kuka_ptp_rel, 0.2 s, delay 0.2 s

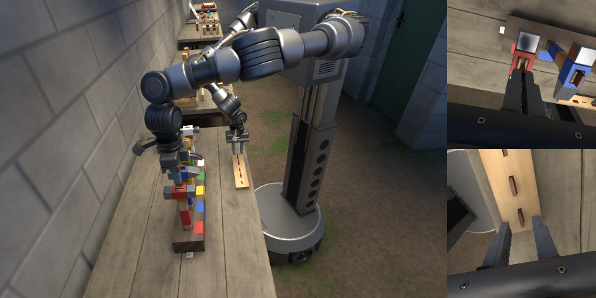R joints 65 1 -127 101 -57 -32 -61, 295 -59 62, 0 0 -100, 94 -33 0, 29. L joints 96 19 -118 56 -71 19 -72, 657 284 317, 0 0 -100, -34 -94 0, 4. Torso joints 874. Base. Camera 714 841 818, -29 -75 -59, -92 39 -5

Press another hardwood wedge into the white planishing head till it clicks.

R: PTP_REL {A1 -1.38, A2 0.38, A3 0.83, A4 -1.40, A5 -0.14, A6 -0.44, A7 -1.70}
R: GRIP(0.0)
L: PTP_REL {A1 -1.14, A2 -0.23, A3 -0.20, A4 -0.70, A5 0.93, A6 -0.32, A7 -0.08}
L: GRIP(0.3)
